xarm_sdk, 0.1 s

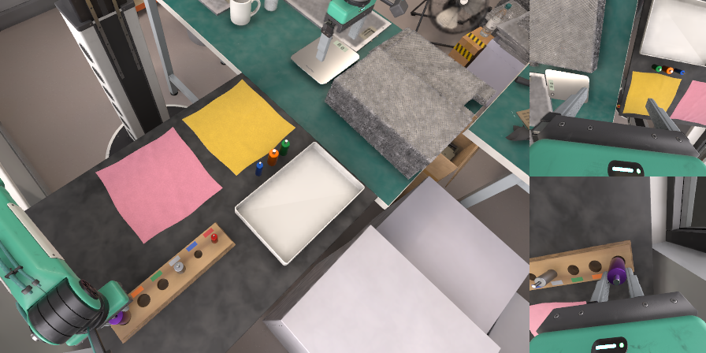R 593 -420 76, 1 1 -100, 0 -100 -1, 30. L 485 327 290, 0 0 -100, 0 -100 0, 110. Base. Camera 775 -247 819, -25 34 -90, 68 73 9
right.set_servo_cartesian([593.0, -420.5, 76.2, -179.7, -0.4, 0.1])
right.set_gripper_position(233)
left.set_servo_cartesian([484.5, 326.7, 289.9, 179.9, 0.1, 0.0])
left.set_gripper_position(850)
base.move(0.0, 0.0, 0.0)

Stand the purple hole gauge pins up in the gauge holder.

right.set_servo_cartesian([593.2, -421.4, 71.7, -179.7, -0.4, 0.1])
right.set_gripper_position(2)
left.set_servo_cartesian([484.6, 326.8, 289.8, 179.8, 0.1, 0.0])
